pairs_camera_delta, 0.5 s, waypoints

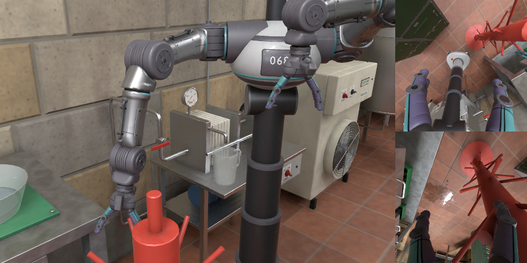R -176 228 797, -14 98 12, 99 15 -6, 83, tips 0 -50 96, 8 49 97, -8 53 95. L 192 -54 706, 0 93 36, -100 0 -1, 83, tips 0 50 96, 8 -49 97, -8 -49 97. Camera 1470, 0 -93 -36

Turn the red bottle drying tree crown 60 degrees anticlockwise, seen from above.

R: position x=-15 y=+3 z=-9 rotation rx=-0.1 ry=-0.5 rz=-0.2 index index_x=+0 index_y=+0 index_z=+0 middle middle_x=+0 middle_y=-6 middle_z=+2 | L: position x=+0 y=+0 z=+0
